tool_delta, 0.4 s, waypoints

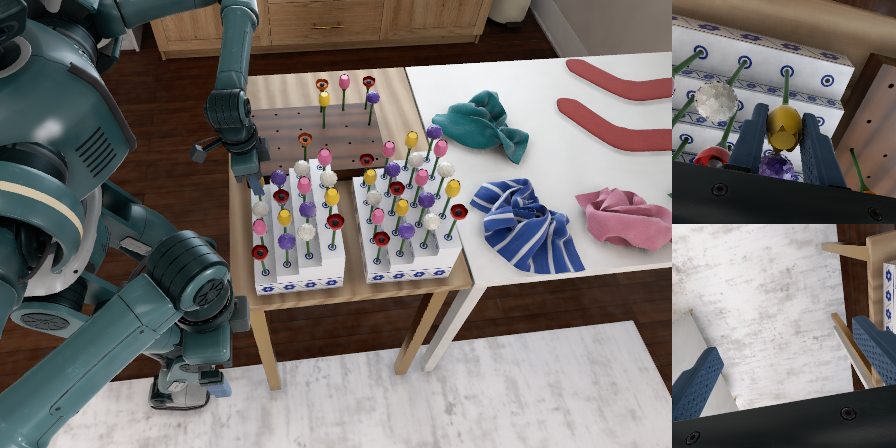R -130 627 223, 0 100 0, -12 0 99, 110. L -136 790 629, 14 99 1, -12 1 99, 27. Base. Camera 945, 3 83 56, 100 -3 0

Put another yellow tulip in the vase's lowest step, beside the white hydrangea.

L500500510500500499515 B500500500
